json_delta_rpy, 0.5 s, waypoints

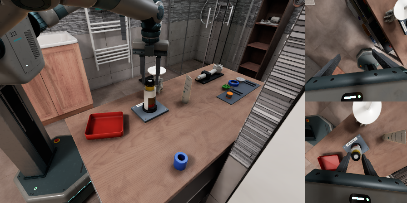R 670 -207 165, 0 0 -100, 97 -26 0, 46. L 563 215 253, 0 0 -100, 0 -100 0, 128. Camera 593 -798 491, 12 80 -59, 99 -14 2

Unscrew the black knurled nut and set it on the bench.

{"right": {"position": {"x": 0.1, "y": -0.1, "z": 0.2}, "rotation": {"roll": -0.1, "pitch": 0.0, "yaw": -9.4}, "grip": 0.15}, "left": {"position": {"x": -0.2, "y": 0.2, "z": -0.2}, "rotation": {"roll": -0.1, "pitch": 0.0, "yaw": 0.0}}}
